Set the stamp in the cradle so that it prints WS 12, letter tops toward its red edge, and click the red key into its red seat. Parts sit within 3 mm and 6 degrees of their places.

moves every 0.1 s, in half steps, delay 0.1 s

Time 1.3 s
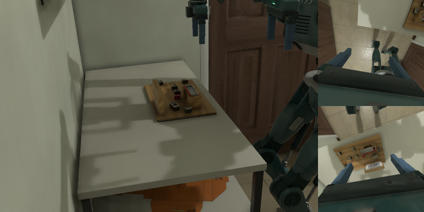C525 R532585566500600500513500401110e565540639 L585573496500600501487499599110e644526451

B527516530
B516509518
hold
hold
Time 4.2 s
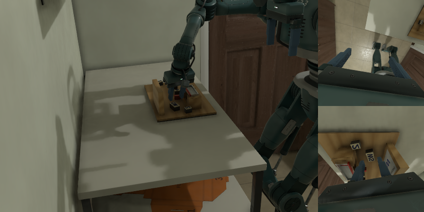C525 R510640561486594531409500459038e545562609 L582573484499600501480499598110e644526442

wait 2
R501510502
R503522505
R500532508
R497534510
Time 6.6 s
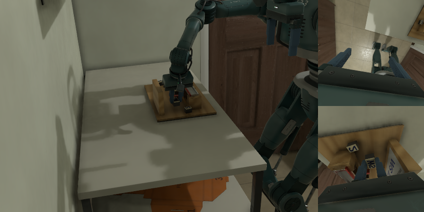C525 R511644564493594533402500478025e545565610 L582573484499600501480499598110e644526442

R522436520500598500500
R523448521500600500500
R523458521501602498500
R523466521501602498500
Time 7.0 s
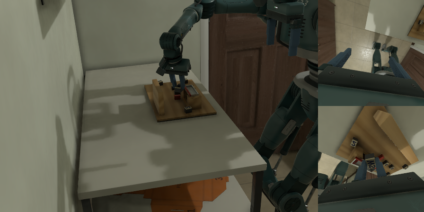C525 R515631568516594529413500549025e545561614 L582573484499600501480499598110e644526442

R522472520500602500500e499486558
R522476520500602500500e502484569
R520482520500602500500e507486576
R518488519500602500500e511490582
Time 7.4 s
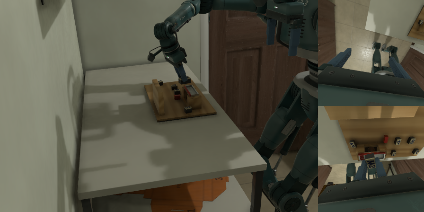C525 R520625573532594509472500596025e544558626 L582573484499600501480499598110e644526442

R518492519501602498500e517488583
R516494519499602498500e522492587
R515504521501604498500e529490586
R511508522500602500500
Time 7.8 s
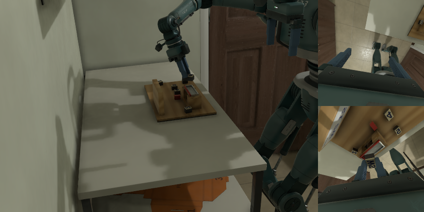C525 R523623577530594484546500589025e548556644 L582573484499600501480499598110e644526442

R510516523500600500500
R509522521500594500500
R506526516499574498500
R503524511499552498500
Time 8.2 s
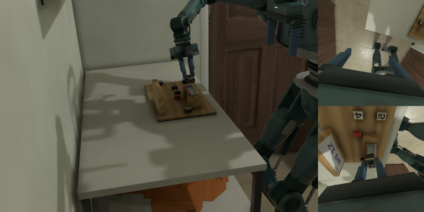C525 R526627582512594468593501536025e555554660 L582573484499600501480499598110e644526442

R502520507501528498500
R501514504502512501500
R499510502
R500506500
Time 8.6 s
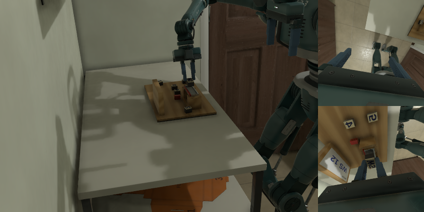C525 R526631583506594467598500518025e557554664 L582573484499600501480499598110e644526442

hold
R500500500
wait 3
R498506499
R499512498
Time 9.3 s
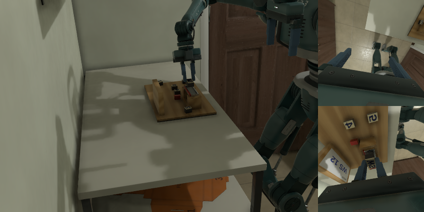C525 R526632583506594467598500518025e557555663 L582573484499600501480499598110e644526442

R499512498
R500510500
R499510502
R499512502
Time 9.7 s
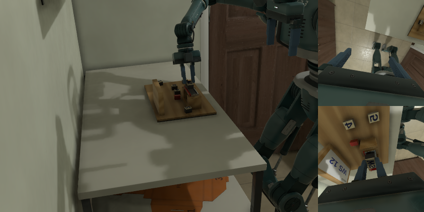C525 R526634582506594467598500518025e557556663 L582573484499600501480499598110e644526442

R499510502
R499506504
R499504504
hold
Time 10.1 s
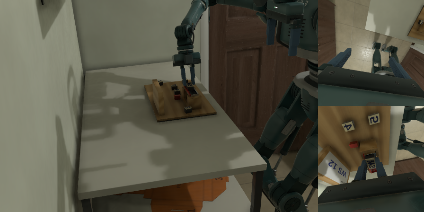C525 R526636583506594467598500518025e556557663 L582573484499600501480499598110e644526442

R500502500
hold
hold
R500502500500500500510
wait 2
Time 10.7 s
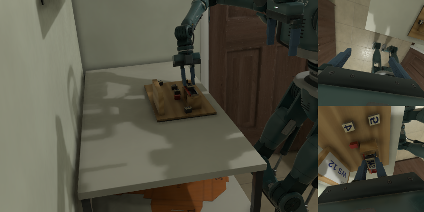C525 R526637583506594466598500518027e557557663 L582573484499600501480499598110e644526442

hold
R499490504
R497472512
R485462531504496501503
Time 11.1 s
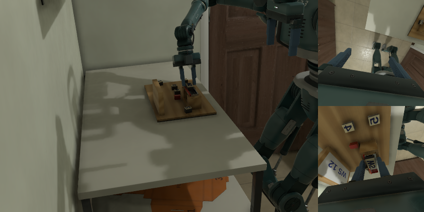C525 R526636584506594467598500518035e557557663 L582573484499600501480499598110e644526442

R469462556510488503500
R453472574514484504500
R447486583515482504500
R444496586517480505500e502490501
